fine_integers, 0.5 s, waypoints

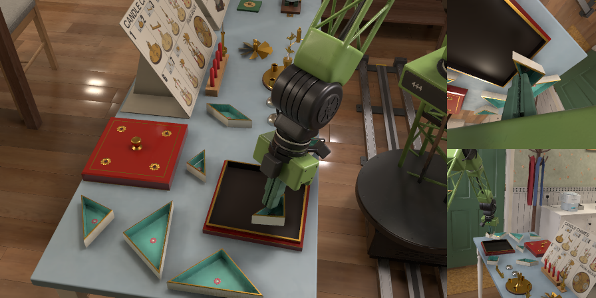R 870 116 886, 28 4 -96, -11 99 1, 2. Base. Camera 1245 539 1574, -39 -61 -69, -84 55 -1
87027,11609,88603,-1613,28530,312,184,0,0,0

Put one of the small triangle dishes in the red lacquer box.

83518,2791,88613,6026,28028,-840,0,0,9,2
